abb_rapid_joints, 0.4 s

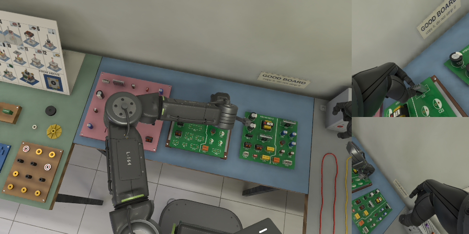R joints 153 59 -121 121 102 -69 44, 439 -200 357, 0 0 -100, 97 26 0, 29, tips 13 10 104, 12 68 105, 6 37 63, -8 34 56, -18 32 50. L joints 92 29 -107 107 51 -74 93, 529 63 66, -5 1 -100, -100 -8 5, 0, tips 9 -31 103, 14 -47 105, 5 -37 53, -8 -36 47, -18 -35 43. Torso joints 670. Base. Camera 152 145 1009, 31 7 -95, 22 -98 0
T_ROB_R: MoveAbsJ [152.8,59.2,-121.2,121.4,102.4,-69.1,44.2], vmax, fine, tool0;
T_ROB_R: g_MoveTo 29.5;
T_ROB_R: Set_thumb [12.5,10.2,104.3];
T_ROB_R: Set_index [12.1,68.0,105.1];
T_ROB_R: Set_middle [5.5,36.6,62.6];
T_ROB_R: Set_ring [-8.1,33.6,55.6];
T_ROB_R: Set_little [-17.8,32.5,50.1];
T_ROB_L: MoveAbsJ [91.8,28.8,-107.2,106.9,50.6,-73.7,93.1], vmax, fine, tool0;
T_ROB_L: g_MoveTo 0.0;
T_ROB_L: Set_thumb [9.3,-31.0,103.3];
T_ROB_L: Set_index [14.4,-46.5,104.8];
T_ROB_L: Set_middle [5.3,-37.5,52.7];
T_ROB_L: Set_ring [-8.2,-36.0,46.9];
T_ROB_L: Set_little [-18.4,-35.2,42.7];
Set_torso [670.1];
Set_base [0.0,0.0,0.0];

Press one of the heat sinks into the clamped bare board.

T_ROB_R: MoveAbsJ [153.0,59.0,-121.0,121.1,102.8,-69.3,44.0], vmax, fine, tool0;
T_ROB_R: Set_thumb [12.5,10.3,104.3];
T_ROB_R: Set_index [12.1,68.4,105.1];
T_ROB_R: Set_middle [5.5,36.6,62.3];
T_ROB_R: Set_ring [-8.2,34.0,55.1];
T_ROB_R: Set_little [-17.6,32.5,50.3];
T_ROB_L: MoveAbsJ [97.9,20.6,-115.0,104.3,55.9,-80.9,115.3], vmax, fine, tool0;
T_ROB_L: Set_thumb [18.3,-55.0,92.3];
T_ROB_L: Set_index [18.4,-22.5,91.2];
T_ROB_L: Set_middle [5.3,-37.5,53.4];
T_ROB_L: Set_ring [-8.2,-36.2,46.8];
T_ROB_L: Set_little [-18.2,-35.2,42.6];
Set_torso [667.3];
